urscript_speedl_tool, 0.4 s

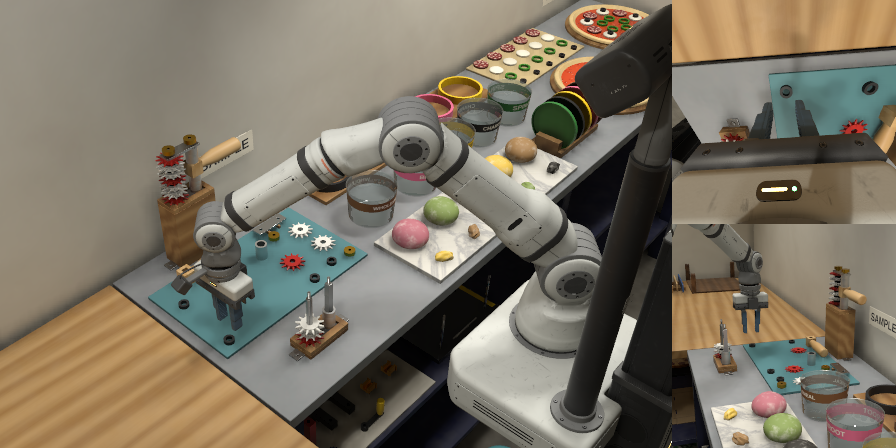R -198 1118 1105, 2 100 1, -75 1 66, 30. Base. Camera 1190, 0 63 78, 100 0 0

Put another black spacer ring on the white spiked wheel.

speedl(in_tool([0.002, 0.004, 0.006, 0.00, 0.00, 0.00]), a=5)
rq_move(185)
set_base([0.000, 0.000, 0.000])
